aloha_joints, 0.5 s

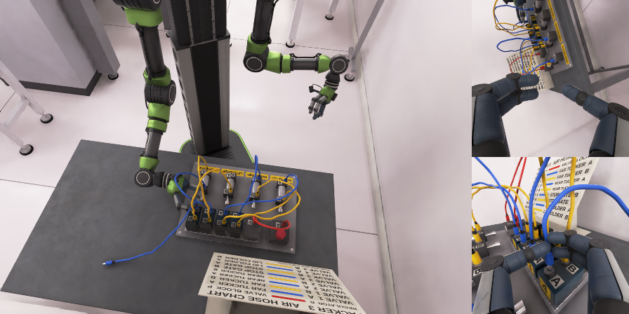R joints 33 0 66 85 -93 -28, 544 -258 118, 93 36 0, 36 -93 9, 0, tips 0 -9 126, 12 4 132, -12 9 129. L joints 54 -11 112 31 -102 -114, 374 329 182, 50 -78 -38, 0 44 -90, 31, tips 0 24 129, 12 -24 130, -12 -24 130. Torso joints 751. Base. Camera 914 -279 1073, -46 22 -86, 39 92 2
[0.946, -0.185, 1.961, 0.533, -1.781, -1.985, 0.24, 0.000, 0.024, 0.129, 0.012, -0.024, 0.130, -0.012, -0.024, 0.130, 0.581, 0.001, 1.150, 1.488, -1.621, -0.490, 0.00, 0.000, -0.009, 0.126, 0.012, 0.004, 0.132, -0.012, 0.009, 0.129, 0.751, 0.000, 0.000, 0.000]

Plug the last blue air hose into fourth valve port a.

[0.945, -0.185, 1.961, 0.533, -1.781, -1.983, 0.25, 0.000, 0.024, 0.130, 0.012, -0.024, 0.130, -0.012, -0.024, 0.130, 0.575, 0.024, 1.087, 1.487, -1.611, -0.528, 0.00, 0.000, 0.002, 0.119, 0.012, -0.008, 0.122, -0.012, -0.002, 0.123, 0.751, 0.000, 0.000, 0.000]
